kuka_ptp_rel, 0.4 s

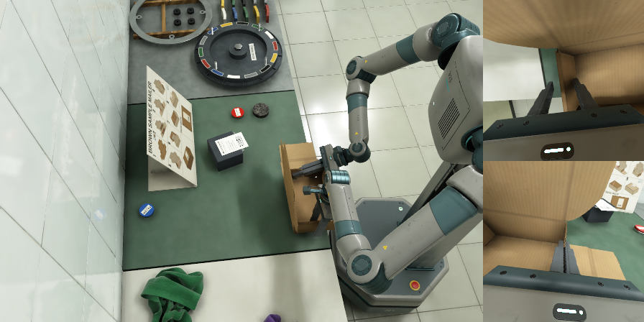R joints 30 27 -93 108 -35 -77 94, 527 -49 861, 88 12 -45, 14 -99 0, 3. L joints 57 35 -97 116 44 -91 95, 465 179 870, 15 19 -97, 14 -97 -17, 52. Torso joints 890. Base. Camera 716 864 2399, 1 -53 -85, -100 -2 0

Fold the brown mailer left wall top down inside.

R: GRIP(0.0)
L: PTP_REL {A1 -0.02, A2 -0.05, A3 0.14, A4 -0.17, A5 0.31, A6 -0.08, A7 0.02}
L: GRIP(0.5)
